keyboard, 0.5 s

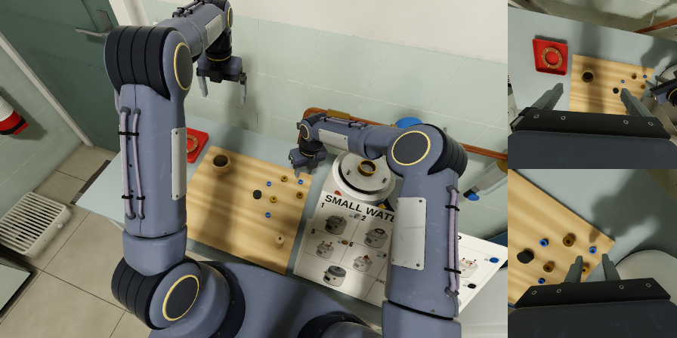R 172 734 487, 0 100 -1, 95 0 31, 36. L -91 499 607, 0 100 0, 96 0 -27, 110. Base. Head 20 56. Camera 811, 0 83 56, 100 0 0

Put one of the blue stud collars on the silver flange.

R> f13 s1 q1
